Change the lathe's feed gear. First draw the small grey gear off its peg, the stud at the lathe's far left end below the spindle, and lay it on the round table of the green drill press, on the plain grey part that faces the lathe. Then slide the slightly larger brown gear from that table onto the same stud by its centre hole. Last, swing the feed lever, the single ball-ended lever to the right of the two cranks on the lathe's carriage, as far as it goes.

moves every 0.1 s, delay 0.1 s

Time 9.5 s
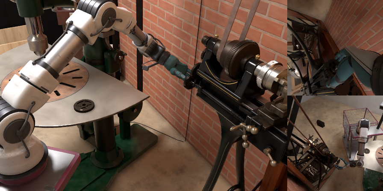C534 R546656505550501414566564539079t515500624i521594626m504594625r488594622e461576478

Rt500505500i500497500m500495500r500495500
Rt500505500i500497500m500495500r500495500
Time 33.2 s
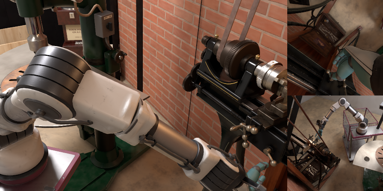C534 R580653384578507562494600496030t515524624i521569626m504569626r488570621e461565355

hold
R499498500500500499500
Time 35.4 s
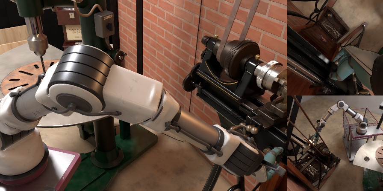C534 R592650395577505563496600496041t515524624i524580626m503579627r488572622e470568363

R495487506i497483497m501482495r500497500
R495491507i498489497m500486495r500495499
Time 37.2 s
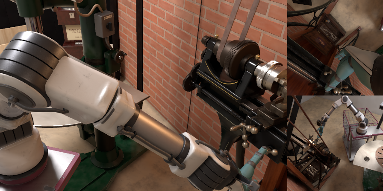C534 R571644379577505563496600497096t515490624i521603625m504604625r487605621e452558354

hold
hold
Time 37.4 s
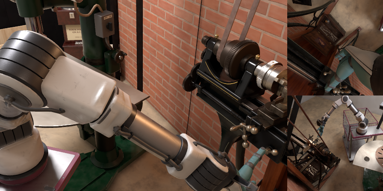C534 R570644378577505563496600497096t515489624i521603625m504604625r487605621e451558354

hold
hold
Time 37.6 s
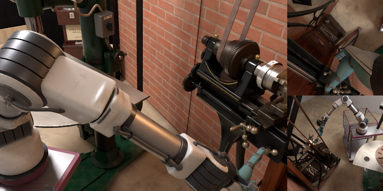C534 R570644378577505563496600497096t515489624i521603625m504604625r487605621e451558354

R499498499
hold
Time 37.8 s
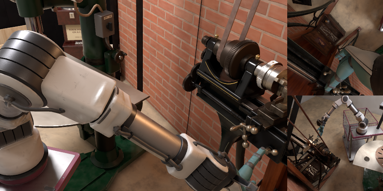C534 R570644378577505563496600497096t515489624i521603625m504604625r487605621e451558354

hold
hold
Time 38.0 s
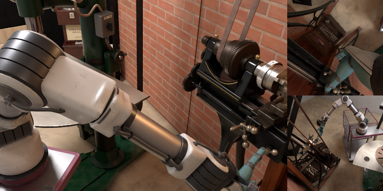C534 R570644378577505563496600497096t515489624i521603625m504604625r487605621e451558354

hold
hold
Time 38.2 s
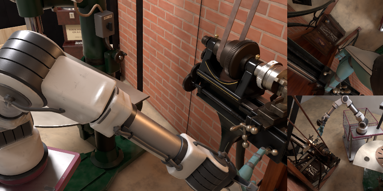C534 R570644378577505563496600497096t515489624i521603625m504604625r487605621e451558354

done
